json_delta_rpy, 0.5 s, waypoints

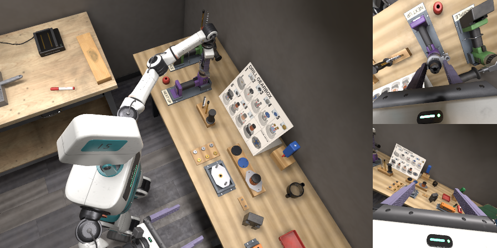R 401 -150 464, 70 61 -37, 71 -64 28, 128. L 324 730 205, 0 1 -100, -34 94 1, 54. Base. Camera 381 -279 1506, -6 43 -90, 98 21 4

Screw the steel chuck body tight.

{"left": {"position": {"x": -0.1, "y": -0.3, "z": -0.1}, "rotation": {"roll": 0.0, "pitch": 0.0, "yaw": -11.6}, "grip": 0.21}, "base": {"forward": -0.1, "left": 0.0, "turn_left": 0.0}}
